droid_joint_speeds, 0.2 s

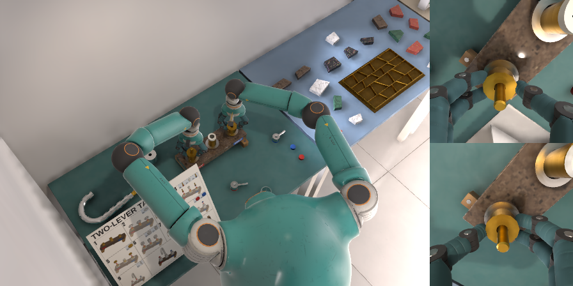R joints 101 26 -80 59 -87 83 165, 572 -16 104, 1 0 -100, 37 93 0, 32, tips 0 -25 145, 12 24 146, -12 23 146. L joints 107 57 -100 97 -78 68 -61, 493 169 103, -1 0 -100, -49 -87 1, 31, tips 0 24 145, 12 -24 146, -12 -24 146. Torso joints 463. Base. Camera -348 316 1545, 51 -14 -85, -26 -97 1

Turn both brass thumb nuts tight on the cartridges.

[0.00, 0.01, 0.00, 0.00, 0.00, 0.00, 0.00, 0.86, 0.000, 0.000, 0.000, 0.000, 0.000, 0.000, 0.000, 0.000, 0.000, -0.08, 0.02, 0.13, 0.04, -0.11, 0.06, -1.98, 0.87, 0.000, 0.000, 0.000, 0.000, 0.000, 0.000, 0.000, 0.000, 0.000, 0.000, 0.000, 0.000, 0.00]
